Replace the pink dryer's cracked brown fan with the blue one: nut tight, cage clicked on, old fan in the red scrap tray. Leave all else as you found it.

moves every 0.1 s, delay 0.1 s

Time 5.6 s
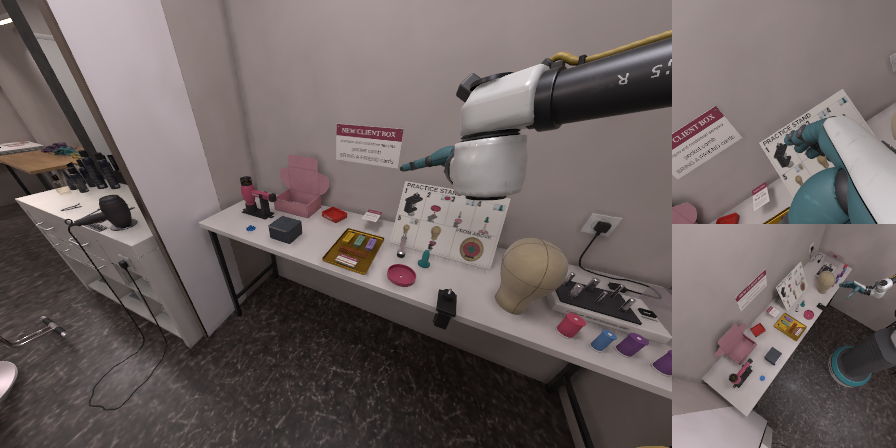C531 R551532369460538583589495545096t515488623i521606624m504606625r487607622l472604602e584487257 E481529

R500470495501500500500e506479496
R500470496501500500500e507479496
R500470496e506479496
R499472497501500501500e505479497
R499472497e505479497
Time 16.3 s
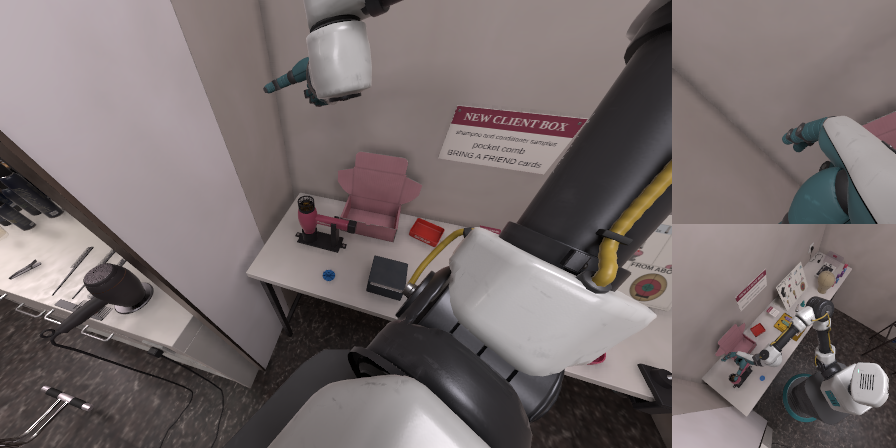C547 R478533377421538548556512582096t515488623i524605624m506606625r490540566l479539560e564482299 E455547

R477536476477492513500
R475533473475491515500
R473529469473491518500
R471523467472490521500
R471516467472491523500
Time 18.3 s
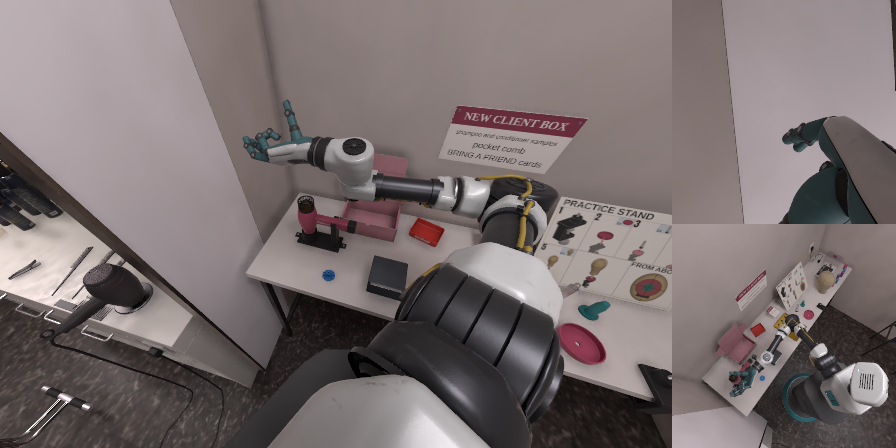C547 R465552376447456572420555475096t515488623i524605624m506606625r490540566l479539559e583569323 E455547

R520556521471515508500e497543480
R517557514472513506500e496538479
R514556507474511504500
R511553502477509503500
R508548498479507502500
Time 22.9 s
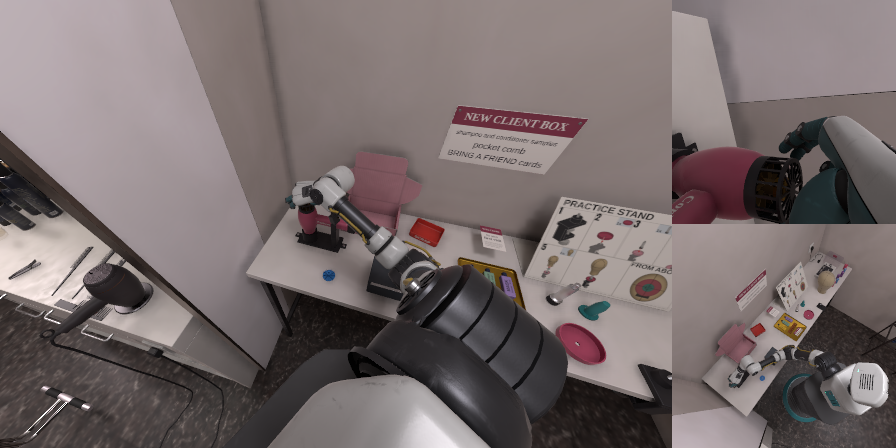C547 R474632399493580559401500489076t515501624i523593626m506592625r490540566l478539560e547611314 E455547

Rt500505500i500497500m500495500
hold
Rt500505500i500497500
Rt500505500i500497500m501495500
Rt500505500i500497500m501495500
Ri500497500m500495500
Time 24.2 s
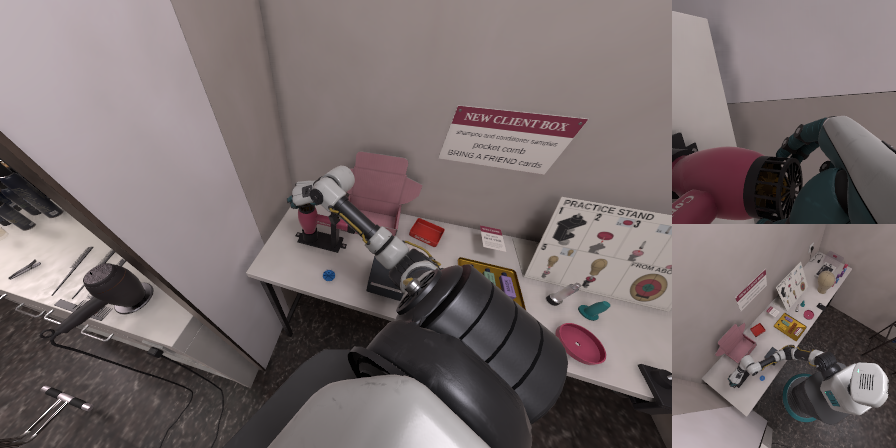C547 R474632399493580559401500489058t515509624i523581626m506582626r490540566l478539560e547611314 E455547

Rt500511499i500495499m500495499r500500499l501500499
Rt501524497i499489498m500489497r500500497l501500497
Rt502533494i499484498m499484496
Ri499484498r500500497
Rt503533493i499482497m499483496r500500497l501500497
Rr500500497
Rr500500497
Rm500484496r500500497l500500498
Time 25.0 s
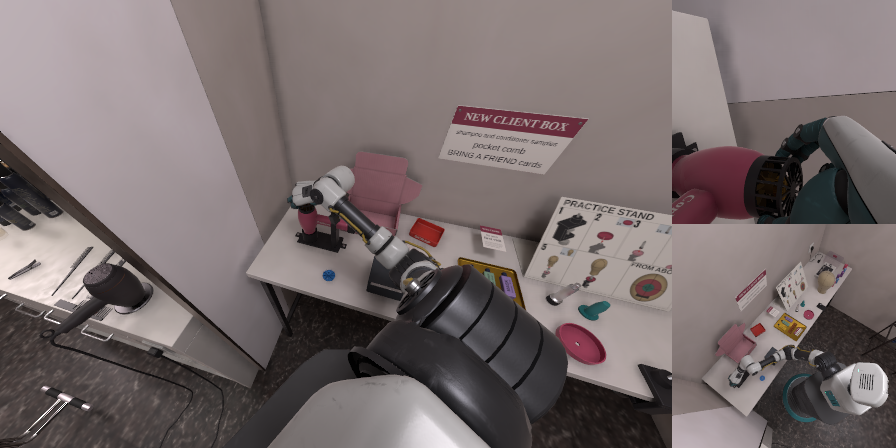C547 R474632399493581559401500489052t515512624i524580625m506579625r490540561l479539555e547611314 E455547

hold
R499498499r500501497l500500498
R499497501
R498497503
R497496504r499501499l500501499
R497495504
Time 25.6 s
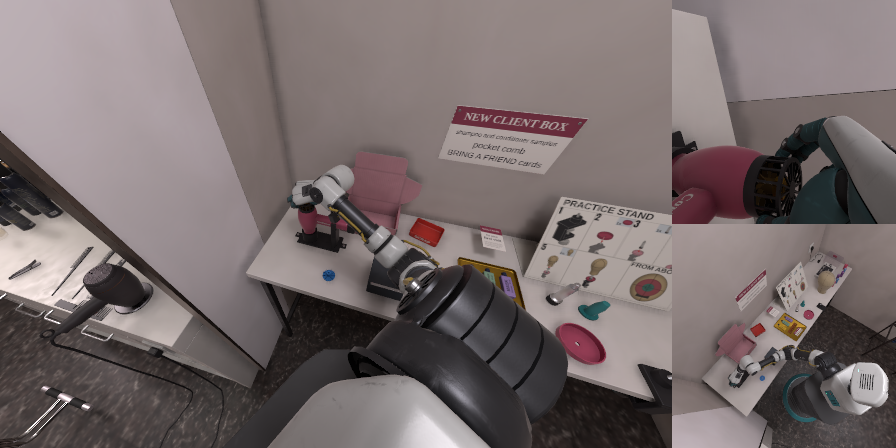C547 R474632400493581559401500489052t516512624i524580625m506579625r490541557l479539552e546611315 E455547

R497493504
R497492503t501533492r500501499l500501499
R497492502
R498491501
R498491500r500502499l500501500
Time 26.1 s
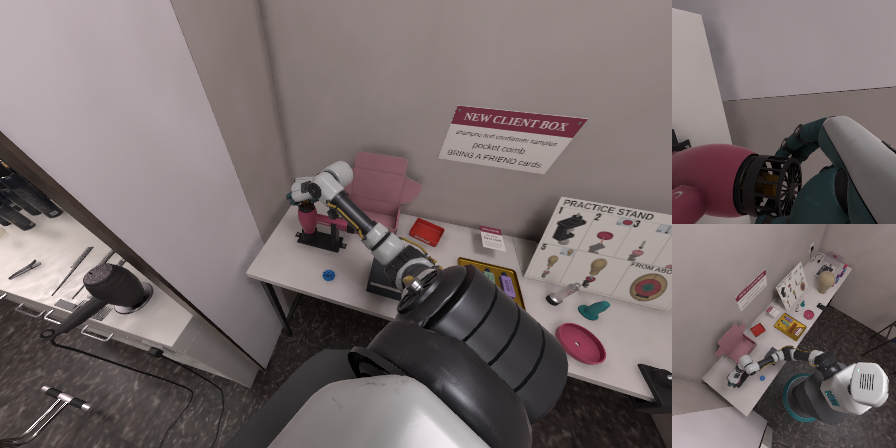C547 R473629401493581559401500489052t517512624i524580625m506579625r490542556l478541551e545611316 E455547

R499493499
hold
hold
hold
R501489497
R501479494
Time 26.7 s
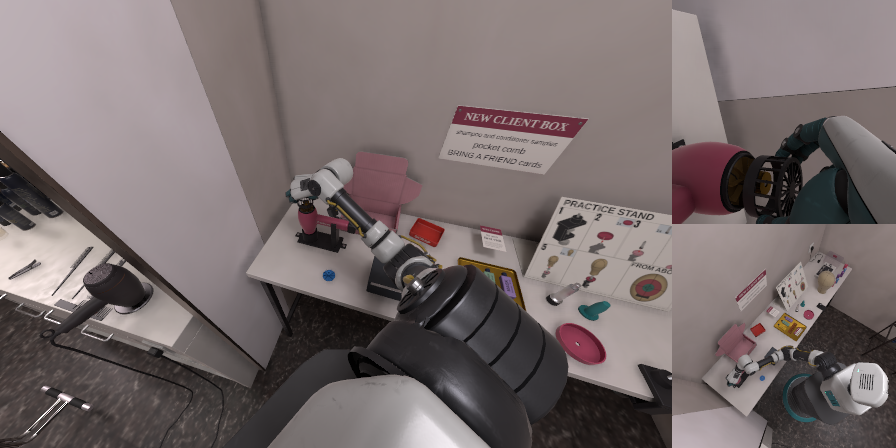C547 R473627402493580559401500489052t516512624i524580625m506579625r490543556l478542551e544610317 E455547

R500469487500499500500
R497466477500496500500
R493476460500492500500
R487491444500489500500
R481511439500488500500
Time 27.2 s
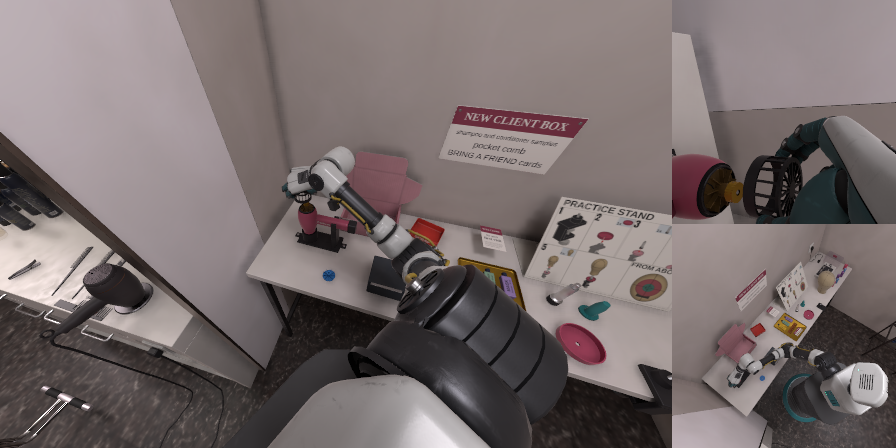C547 R472616393490580559401500484052t516512624i524580625m506579625r490543556l478542551e550607318 E455547

R475526445500489500500t500533493
R471543463500491500500
R469555481500494500500
R470562493500496500500
R470564497500496500500
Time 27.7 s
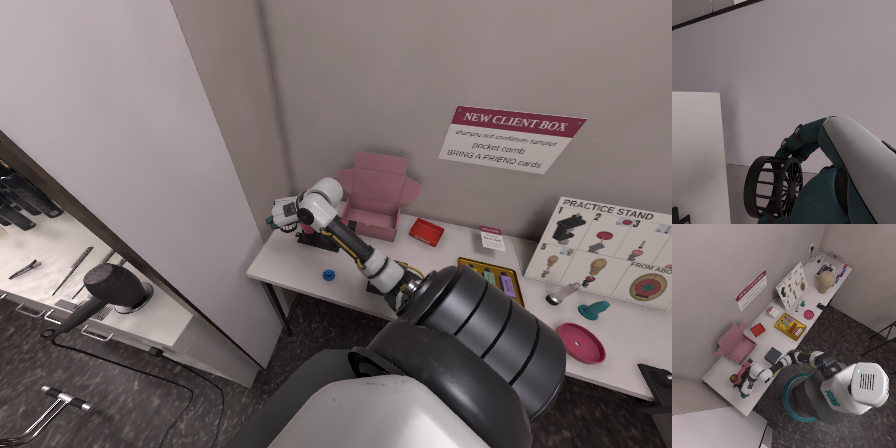C547 R460630372481580557405500468052t514512624i524579625m506579625r490543556l478542551e542621303 E455547

R471562497500496500500
R473561497500497500500
R481556497
R489549498500499500500t503533493i498483497
R496536499
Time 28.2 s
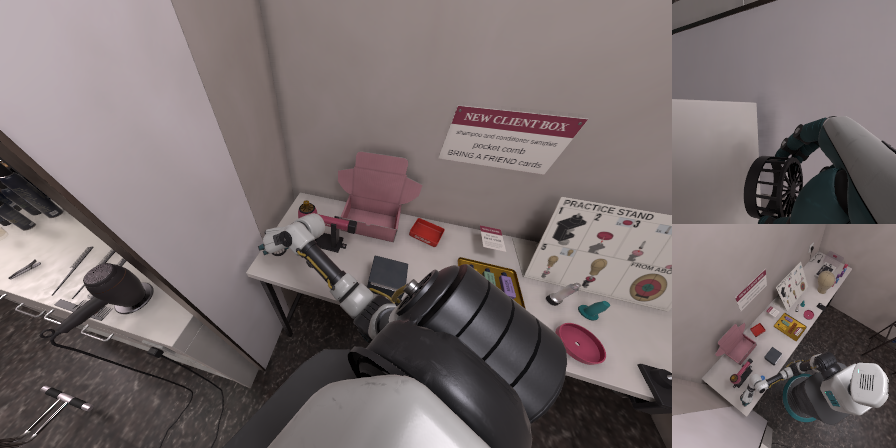C547 R448658371478580555407500463052t514512624i524579625m506579625r490543556l478542551e526627292 E455547

R499525499
R500513499
hold
hold
hold
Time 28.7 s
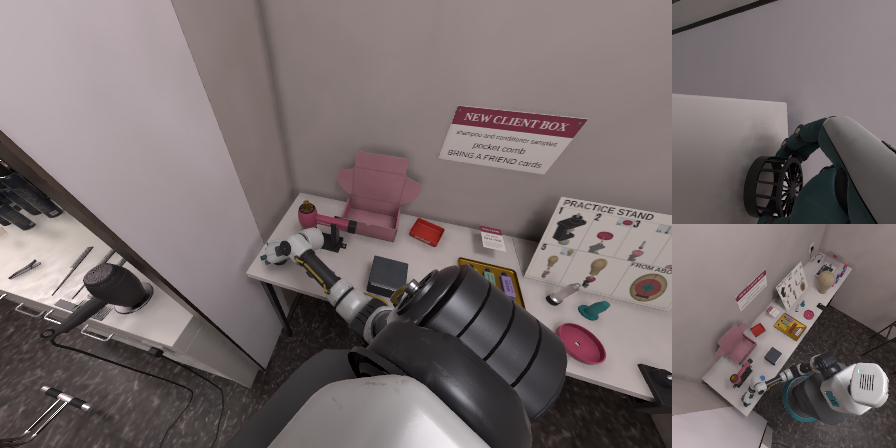C547 R447673371478580555407500463052t515512624i524579625m506579625r490543556l478542551e523627291 E455547

R500499499
R500501499
R500503499
R500504499
R500504499
R500503499
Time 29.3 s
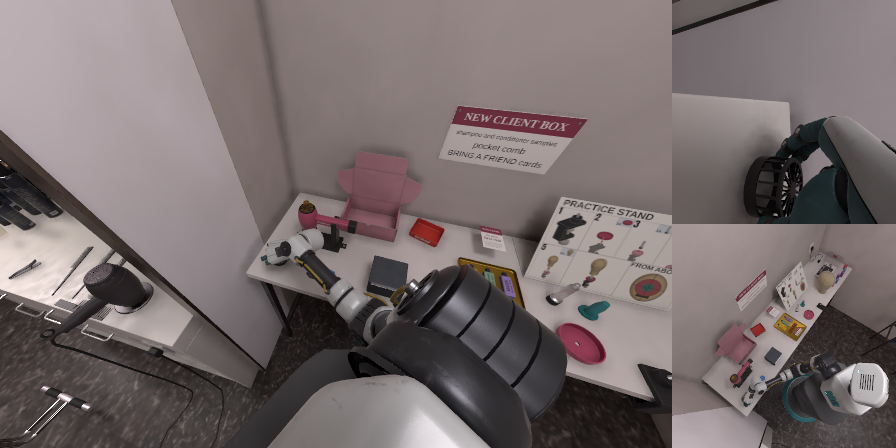C547 R447675371478581555407500463052t515512624i524579625m506579625r490543556l478542551e523627291 E455547

R500503499
R500504498
R500498499t504533492
hold
hold
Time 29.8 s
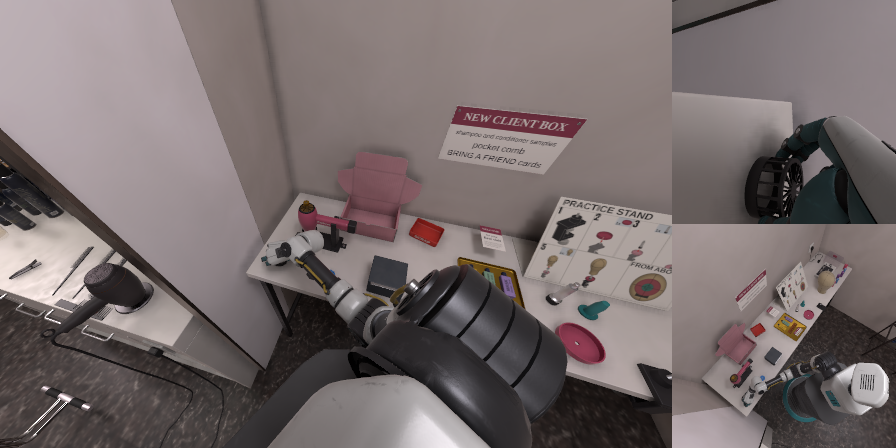C547 R447675371477580555407500463052t514512624i523579625m506579625r490543556l478542551e523627291 E455547

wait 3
Rt501519498i499490499m500491498
Rt500502500i500499500m500499500
Rt500498500i500502500m500502500
Rt500497500i500504500m500504500
Rt500492500i500509500m500508500r500499502l500499501
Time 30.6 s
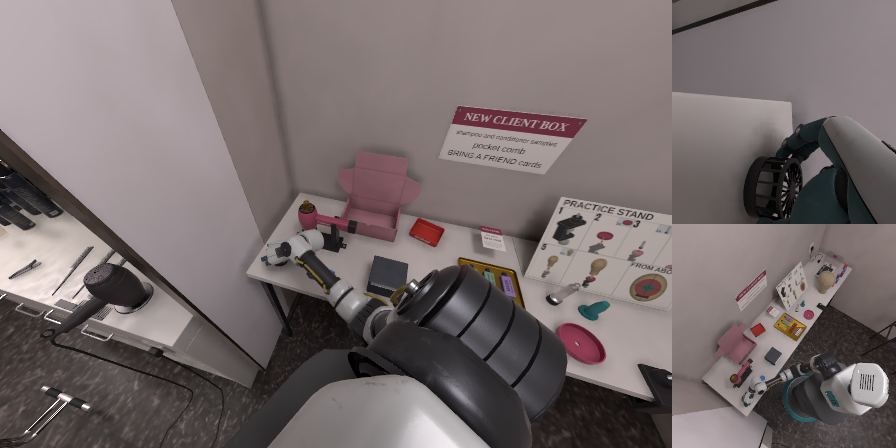C547 R447675371478580555407500463057t515509624i523581625m506581625r490543556l478542551e523627291 E455547

R499497499t500494500i500508500m500508500r500498504l501498503
R500487498t500497500i500503500m500505500r500496505l501498506
R500474499500501500500t500501500m500501500r500498506l500499504
R502459501499507500500t500502500r500500504l500500502
R504450504497515501500t500502500r500501503l500500502
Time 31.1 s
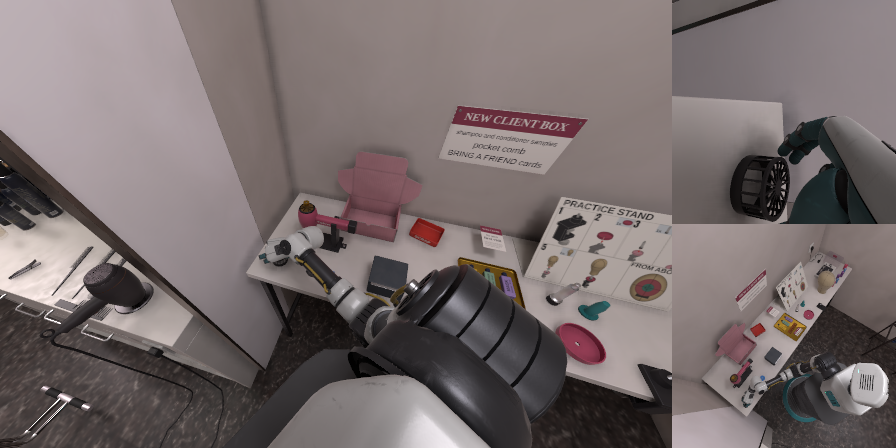C547 R447669371478581555407500464068t515504624i523588625m506588625r490540562l478540556e524627291 E455547

R507445508494526502500r500500502
R509447512491535503500r500500502
R510447515490540503500r500500502l501500502
R511448516490542503500
R511450516491541503500
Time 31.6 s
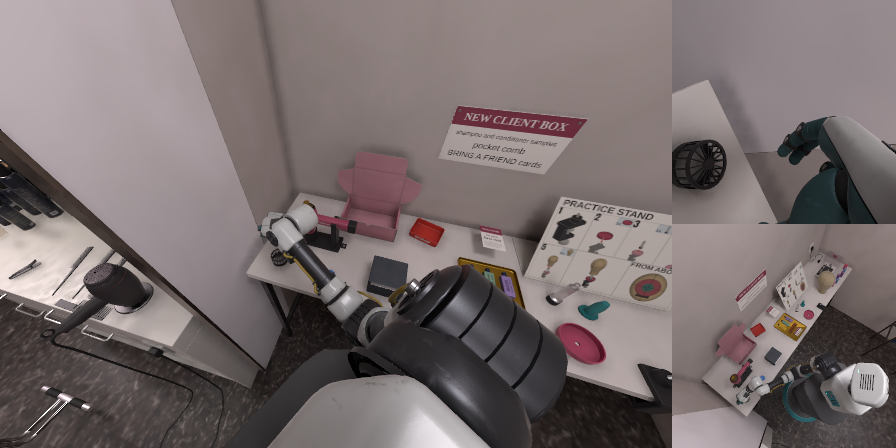C547 R452645376502587549401494513067t515506624i523587625m506588625r490541565l479540559e520627290 E455547

R512450516491542503500l500499501
R512453516491542503500
R513456516491542504500
R513465516493541506500
R514472516495541507500
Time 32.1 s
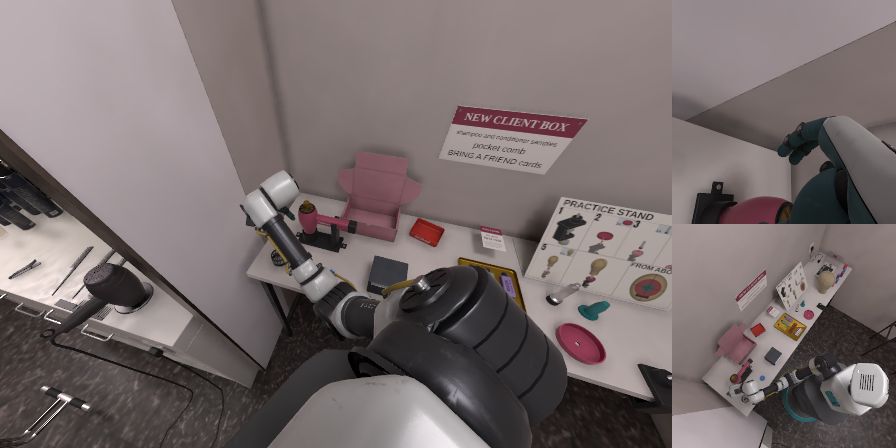C547 R459623384522594526433496574067t515506624i523587625m506588625r490541566l478539560e504620297 E455547

R515480516496541508500
R515484515498541508500
R515490515499541509500
R515493514500541509500
R516496514501541510500
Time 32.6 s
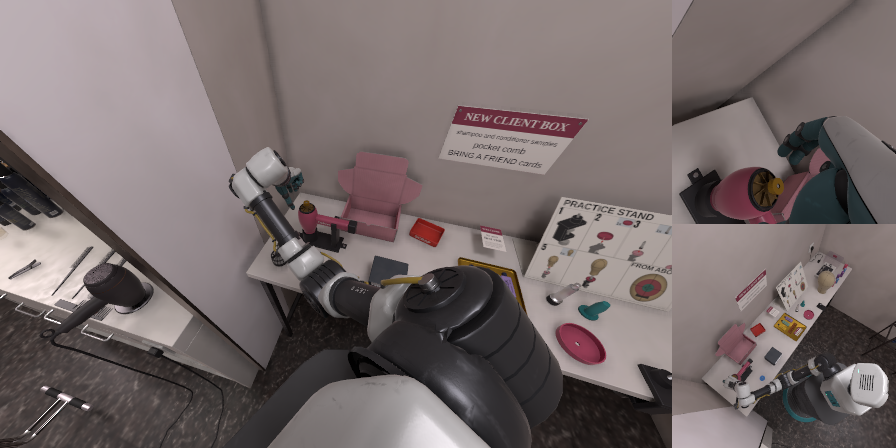C547 R466616391519598506496495600067t515506624i523587625m506588625r490541566l478539560e496611306 E455547

R516497514502541510500
R516498514502541510500
R516499513502541510500
R513503510501538508500
R510507507501535506500
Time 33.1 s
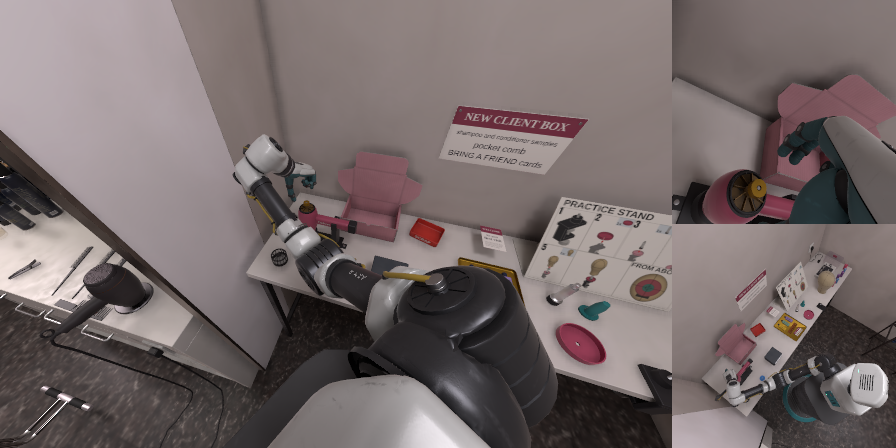C547 R473616398504600500561498580067t515506624i523587625m506588625r490541566l478539560e494603315 E455547

R504511503501528503500
R501512500501522501500
R500508498500512500500
R500502498500505500500
R500498498
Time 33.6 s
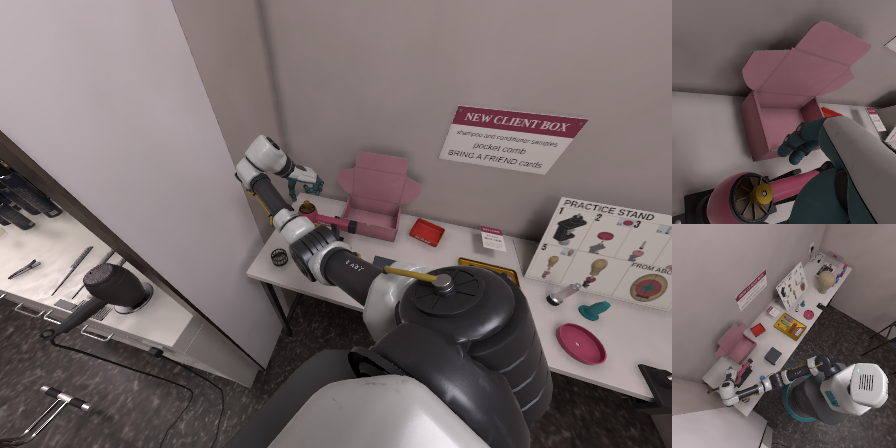C547 R475622399500600500586500552067t515506624i523587625m506588625r490541566l478539560e491596319 E455547

hold
hold
R500502498500504500500t500513500i500488500m500488500
R499505498500508500500
R499510498500510500500t500512500i500488500m500488500
R499512498500508500500t500510500i500489500m500489500
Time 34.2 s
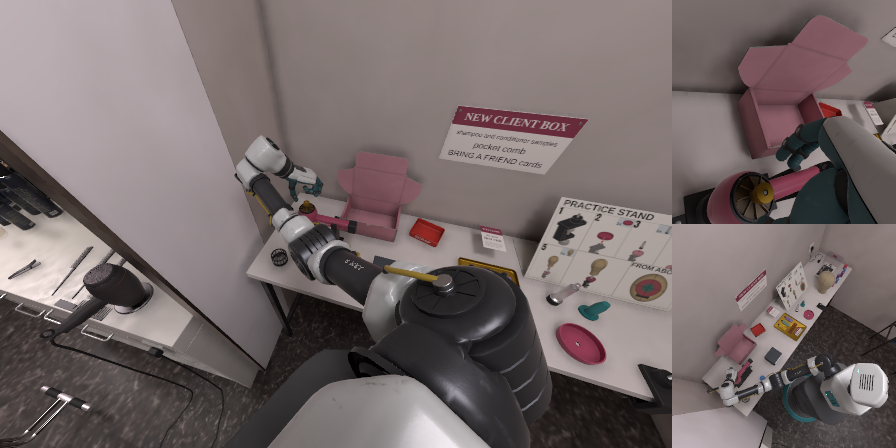C547 R475623399500600500588500547049t515515624i523579625m506579626r490541566l478539560e490595319 E455547

R500512498500505500500t500508500i500495500m500495500
R500509498t500502500i500495500m500494500
R501508499t500503500
R501507499t500502499i500497499m500497499l500500499
R500504499t501513497i499493498m500493497r500500498l501501498
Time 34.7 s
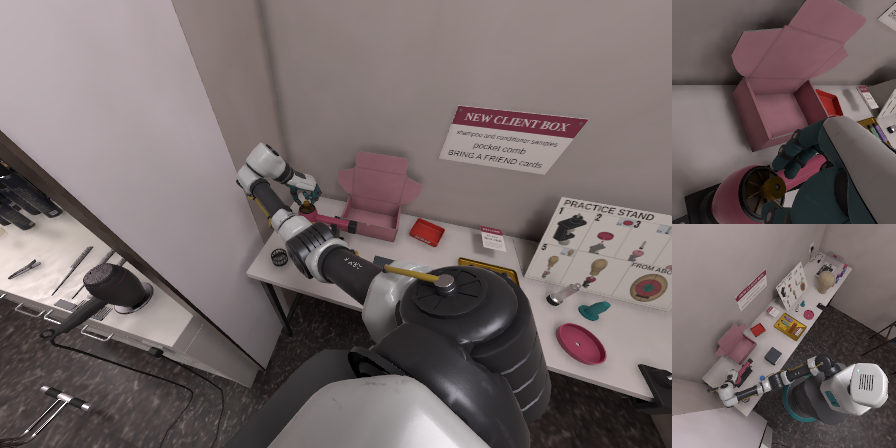C547 R475629399500600499592500540031t515523624i523569625m506569626r490541566l478539560e489594319 E455547

R500501498t500504499i500498500m500498499r500499500l501500500
Rt501512497i500494499m500494498r500500498l500501498
Rt499495502i501504502m500504502r500500501l500500501
Rt499494502i500503501
Rt499492502i500504501m500505502
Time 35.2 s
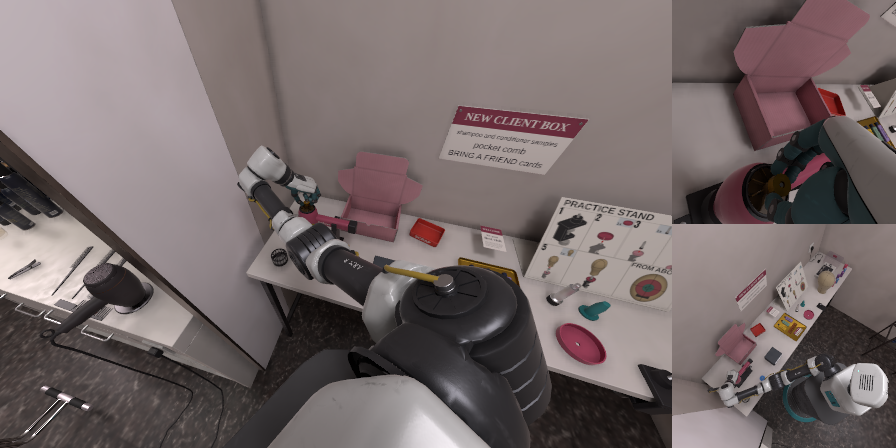C547 R475630399500600499592500540017t516532623i523563624m506563624r490540565l479539558e490594319 E455547

Rt500496501
Rt500499500m500501500
Rt500501500
Rt500508500i500494500m500494500
hold
Ri500494500
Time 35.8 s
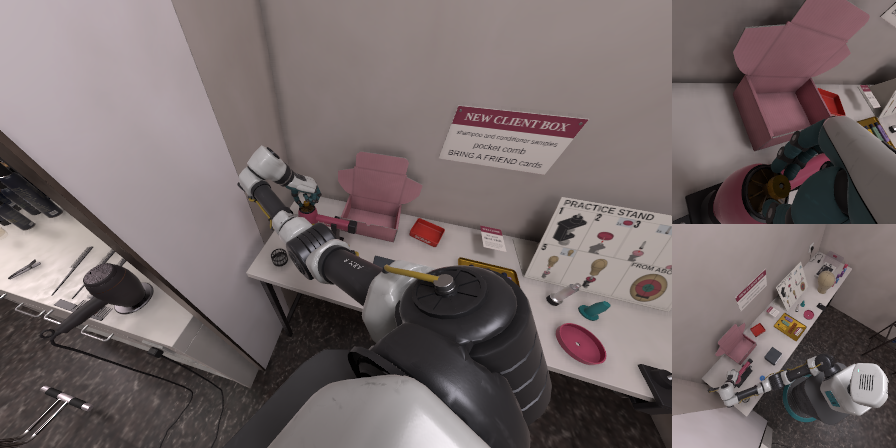C547 R475630399500600499592500540023t515528625i524565626m506566626r490540566l479539560e490594319 E455547

Rt500504500i500494500m500494500
Rt500501499m500494499
Rt500506498i500497499m500498499
Rt501515495i499495497m500495497r500500498l500500498
R499498498501499500500t502523492i498492496m500492495r500500497
R500497498501495500500t503524491i498490496m499490495l501500497
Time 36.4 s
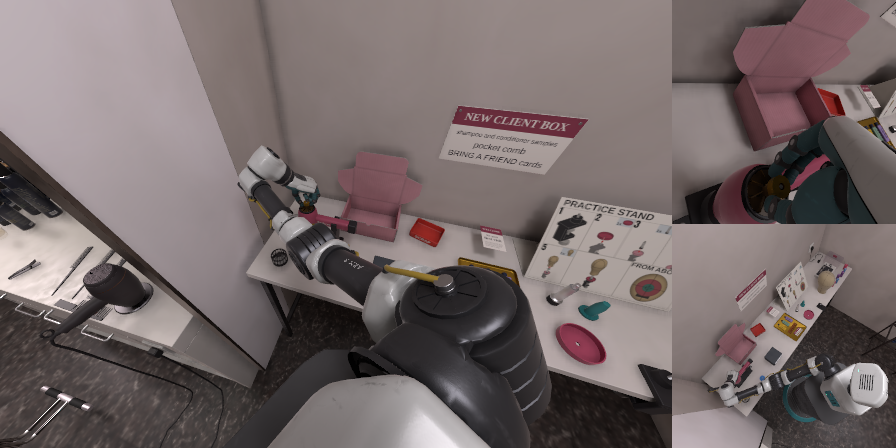C547 R475630399500600499592500540015t515531625i524560626m506561626r490540566l479539559e489594319 E455547

R500497499500487500500t503522492i498489496r500500497
R501497499500477500500r500500497l501501497
R501497499500468500500t502521493m500490496
R500497498501458500500r500500497l500500498
R500497498500449500500t501522492l500500498
